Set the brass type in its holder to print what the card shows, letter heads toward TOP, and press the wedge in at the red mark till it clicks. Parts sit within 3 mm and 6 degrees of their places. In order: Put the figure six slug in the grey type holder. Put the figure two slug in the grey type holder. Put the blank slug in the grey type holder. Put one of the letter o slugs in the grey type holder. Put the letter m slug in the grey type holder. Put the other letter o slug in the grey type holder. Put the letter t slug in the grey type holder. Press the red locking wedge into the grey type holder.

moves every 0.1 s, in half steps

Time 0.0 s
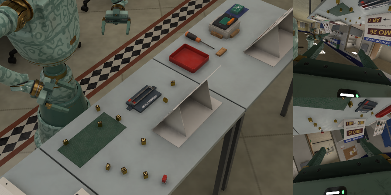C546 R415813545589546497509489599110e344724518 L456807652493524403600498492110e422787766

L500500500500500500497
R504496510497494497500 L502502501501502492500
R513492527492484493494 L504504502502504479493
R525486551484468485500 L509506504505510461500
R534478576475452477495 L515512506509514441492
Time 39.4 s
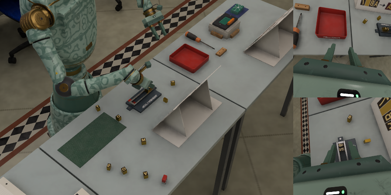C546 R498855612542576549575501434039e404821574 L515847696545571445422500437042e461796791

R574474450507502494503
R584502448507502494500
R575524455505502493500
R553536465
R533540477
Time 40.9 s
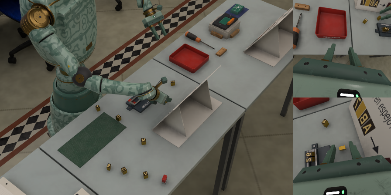C546 R518868599548572550572500431042e422815584 L515847696544571445422500437042e461796791

R501512503
R500504500500502500500
hold
hold
R499498502500500500460
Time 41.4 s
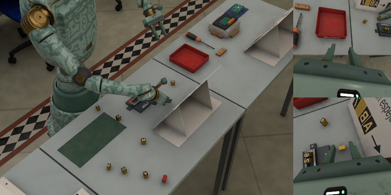C546 R518869599549572549571500430042e422815584 L515847696544571445422500437042e461796791

R499500502500500500460
R500500500500500500460
hold
hold
hold
R498488499
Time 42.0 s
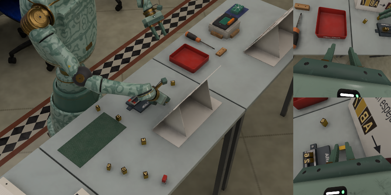C546 R518869599549572550571500430020e422815585 L515847696544571445422500437042e461796791

R497472501
R494446504
R484428508500498500500
R458430519500496500500
R431444530500494500500
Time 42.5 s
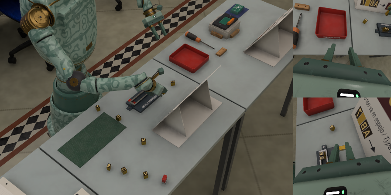C546 R513855602548572549572499430020e416816578 L515847696544571445422500437042e461796791

R412474540502494501500
R409500543502492501500
R427522537
R448530526502496501500
R470528516
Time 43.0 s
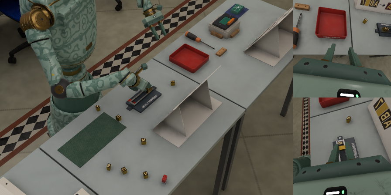C546 R494857610546572552575500433020e399823573 L515847696544571445422500437042e461796791

R484518507
R495508502
R497502501
hold
hold
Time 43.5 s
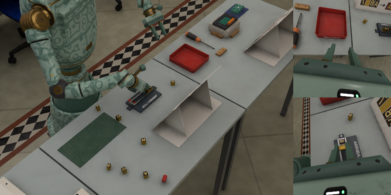C546 R493858611546572552575500434020e397824573 L515847696544571445422500437042e461796791

R498502499502498501500
R496508498503496503500
R497516497
R498520499e497510512
R498522499
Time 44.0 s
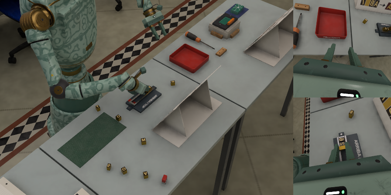C546 R493862611544572554576502435020e397824574 L515847696544571445422500437042e461796791

R497520501
R499516502
R502512501
R501510503
R501506503
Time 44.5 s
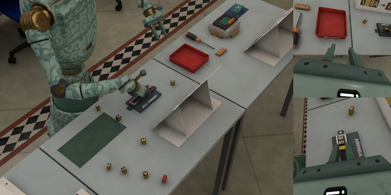C546 R493866611544572553576502435020e397826576 L515847696544571445422500437042e461796791

R501502503
hold
hold
R499500502500500500514
hold
hold
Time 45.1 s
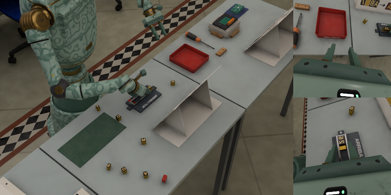C546 R493866611544572554576502435034e397826576 L515847696544571445422500437042e461796791

hold
R501492498
R500480500
R495460496498500499500
R487438488
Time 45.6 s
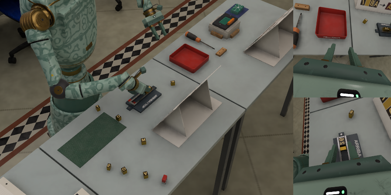C546 R493860610545572553576501435034e397825575 L515847696544571445422500437042e461796791

R472436467497502501503
R449458438
R433480416499504502500
R424494406498504504500
R424500404497504503504e423474462
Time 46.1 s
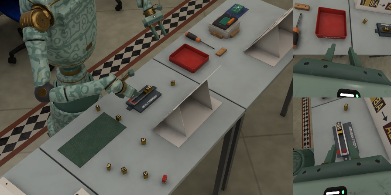C546 R478852592545574550573501432041e384818562 L515847696544571445422500437042e461796791

R424504406497504503500e424474469
R430516413
R440530424499502502500
R455540441499502502500
R467542459497502501500
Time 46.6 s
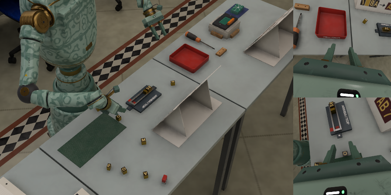C546 R463859572545576547572500430041e367813557 L515847696544571445422500437042e461796791

R478538474
R488526487
R495514496
hold
hold
R500500500
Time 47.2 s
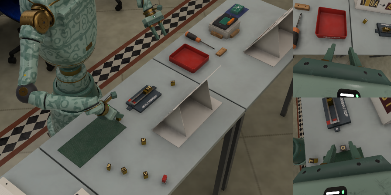C546 R460864570545576546571500430041e365814558 L515847696544571445422500437042e461796791

hold
R500502500
R500506500
R502514501
R504522502500498500500
R504520502
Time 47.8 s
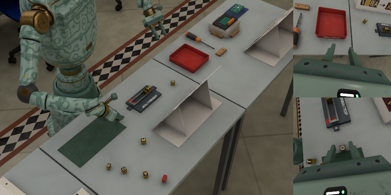C546 R461867570545576547572500430041e366815559 L515847696544571445422500437042e461796791

R502514501
R500508500
hold
hold
R500498500500500500460
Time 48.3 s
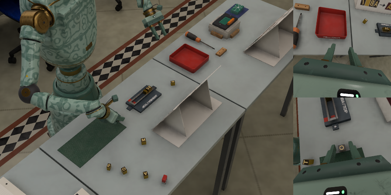C546 R461869570545576547572500431041e367816560 L515847696544571445422500437042e461796791

hold
hold
hold
R497500501
hold
hold
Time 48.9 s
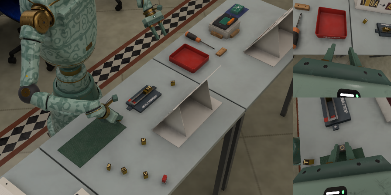C546 R461869570545576547572500431020e367816560 L515847696544571445422500437042e461796791

R500500500
hold
R500498500
R500486500
R501468503
R507440509
R516420524500498500500
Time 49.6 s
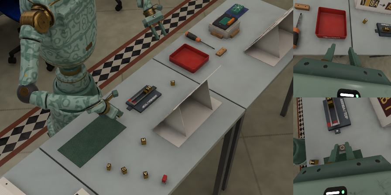C546 R462860571545576546572500431020e367814558 L515847696545571445422500437042e461796791

R536428549
R556450575502496501500
R571472591e575526522
R577488598500496500500e583534536
R577502598
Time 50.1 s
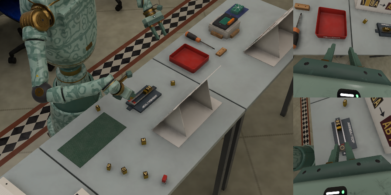C546 R479851592543576549574501433020e382816560 L515847696545571445422500437042e461796791

R571510591501496498500
R557522573
R542532551
R524530531
R509522515
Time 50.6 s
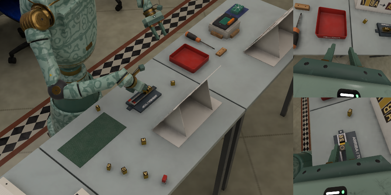C546 R491857607542576549575501434020e396822570 L515847696544571445422500437042e461796791

R501512503498500499500
hold
hold
hold
R498512499502500501500
R497526501
